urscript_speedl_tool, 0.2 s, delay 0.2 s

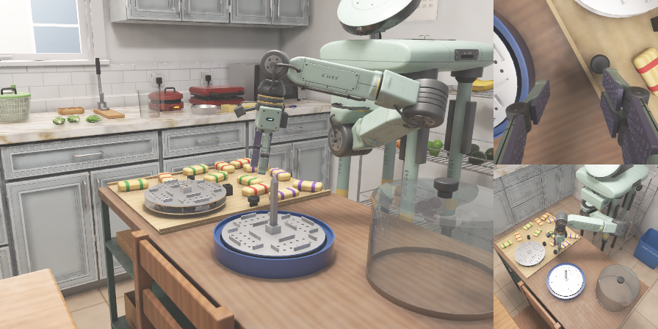R 37 282 1068, -13 99 -1, -7 0 100, 54. Base. Camera 417, 0 26 97, 100 0 0

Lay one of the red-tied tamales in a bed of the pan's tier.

speedl(in_tool([-0.025, 0.142, 0.067, 0.04, -0.12, -0.69]), a=5)
rq_move(140)
set_base([0.000, 0.000, 0.00])
